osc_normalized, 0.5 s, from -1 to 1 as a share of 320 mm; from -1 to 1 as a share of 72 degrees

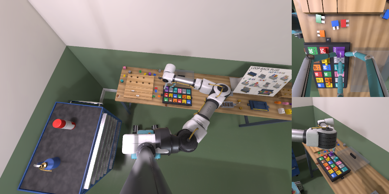R 528 -238 82, -2 -14 -99, 79 -61 7, 35, tips 0 -24 199, 21 13 199, -20 12 199. Base. Camera 38 -9 1079, 36 0 -93, -1 -100 0

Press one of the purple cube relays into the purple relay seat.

[0.000, 0.000, -0.007, 0.000, 0.000, 0.000, 0.96, 0.000, 0.034, 0.002, -0.028, -0.016, 0.003, 0.027, -0.015, 0.002, 0.000, 0.000, 0.000]
